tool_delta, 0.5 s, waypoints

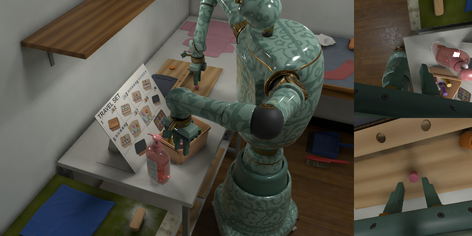R 90 1053 1608, 1 100 -1, 37 0 93, 35. L 2 862 894, 2 100 0, -72 1 69, 28. Base. Camera 1898, -1 63 78, 100 2 0

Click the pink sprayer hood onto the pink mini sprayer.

R501502533 L500500500 B500500500
